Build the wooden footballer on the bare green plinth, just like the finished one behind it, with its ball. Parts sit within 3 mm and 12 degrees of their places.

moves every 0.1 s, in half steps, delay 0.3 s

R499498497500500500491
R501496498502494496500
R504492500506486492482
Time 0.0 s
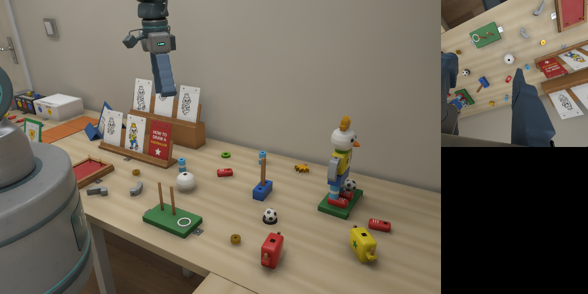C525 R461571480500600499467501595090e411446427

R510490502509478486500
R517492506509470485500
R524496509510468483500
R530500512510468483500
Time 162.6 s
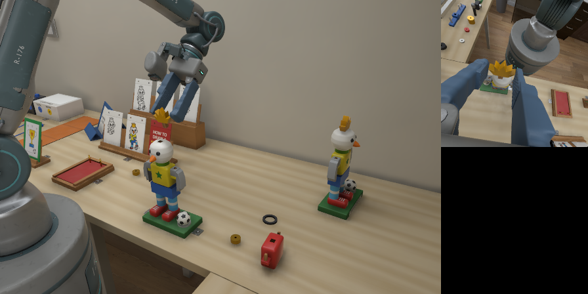C525 R459576448450564441421495562048e427489434

R495524496495500506500
R497516496
hold
hold
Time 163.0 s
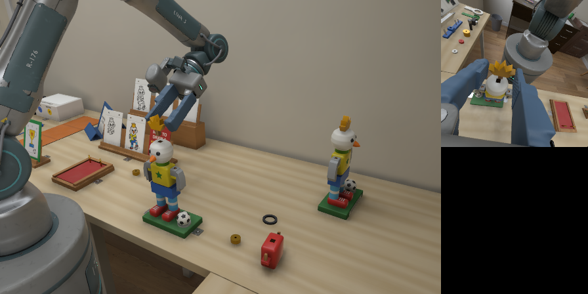C525 R457580447444552436423494563048e432493439

hold
R501500498
R503502499499498497500
R504506497
R501508498
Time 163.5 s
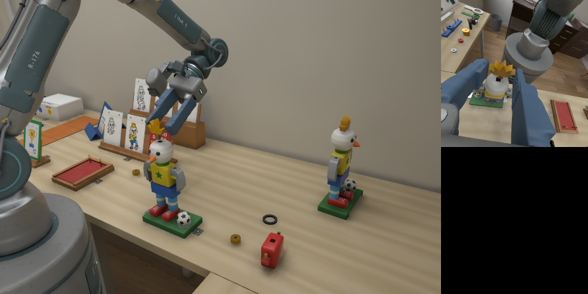C525 R457581447444553436422494563048e433494439

R499508497
R499506497
R499506497
R499508497
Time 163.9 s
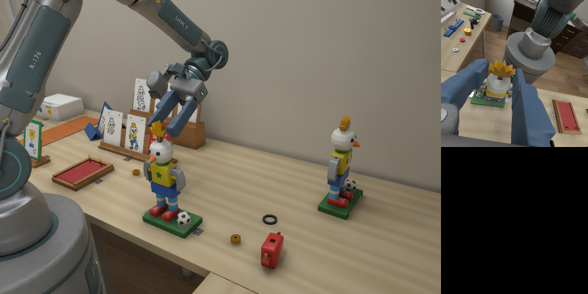C525 R458583447445553435422495562048e433494440

R498508499
R498508499
R499508497
R497508496
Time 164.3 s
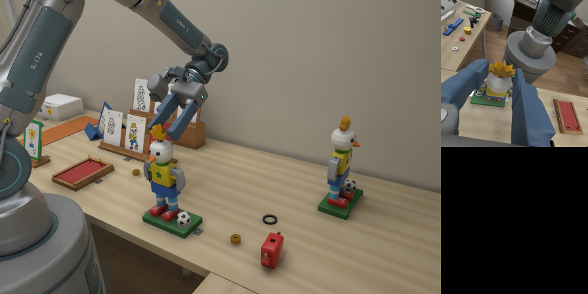C525 R458585447445553435422495562048e434495441

R499506497
hold
hold
hold
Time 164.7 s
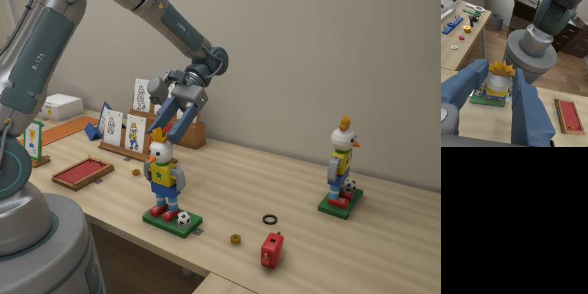C525 R458587447445553435422495562048e435496441

R499500497502500501510
R499498497502500501508
R497498496
R496496498501500498500
hold
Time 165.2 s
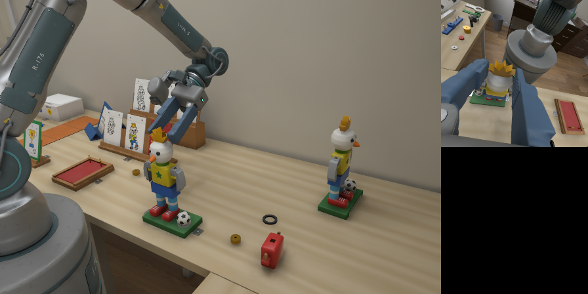C525 R458587447445552435422495562055e435496441

hold
hold
hold
hold
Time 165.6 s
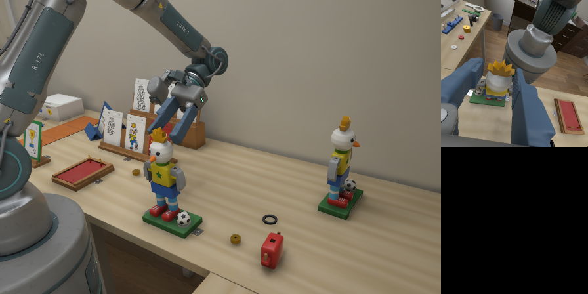C525 R457587447445553435422495562056e435496441

R514482518
R531462539504500497500
R541446550512500488500
R538434546523500480500
R530430536525500479500
R526436525523498480500
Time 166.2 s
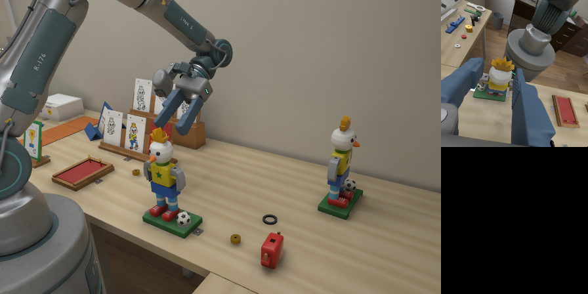C525 R463580455447557437422495562056e435496442

R520456518517500482500
R512476512515500487500
R505490504
hold
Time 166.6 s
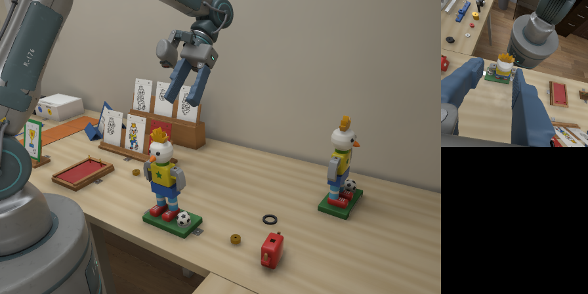C525 R469568461458574448421498561056e428490437

hold
R497498496501500498500
hold
hold
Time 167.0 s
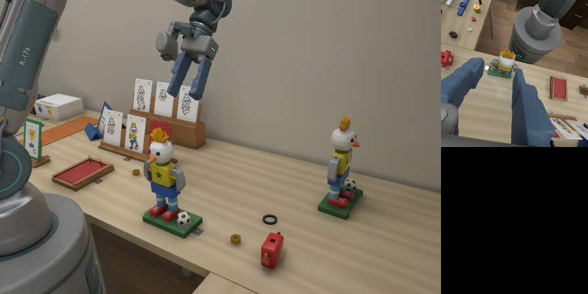C525 R470567462459577450421497561056e427489436

hold
hold
hold
hold
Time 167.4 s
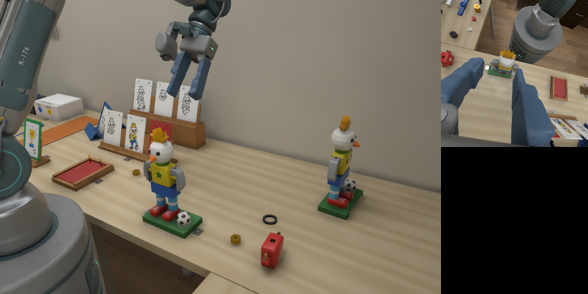C525 R470567462460577451421498561056e427489435

hold
hold
hold
hold
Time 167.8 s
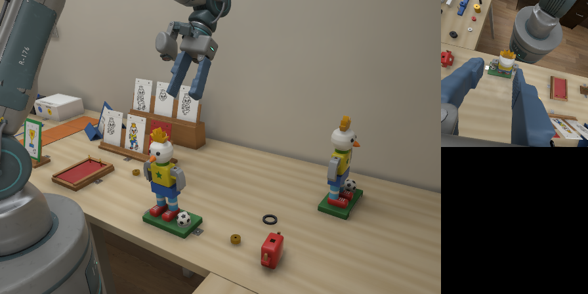C525 R470567462460577451421498561056e427489435

hold
hold
hold
hold
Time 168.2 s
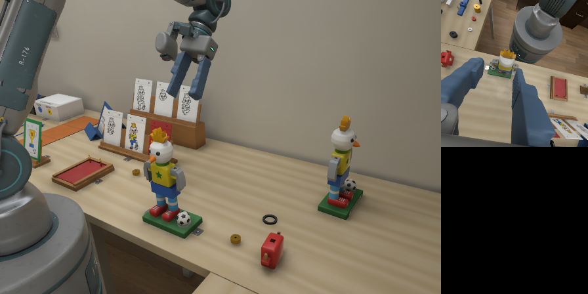C525 R470567462460577451421498561056e427489435

done
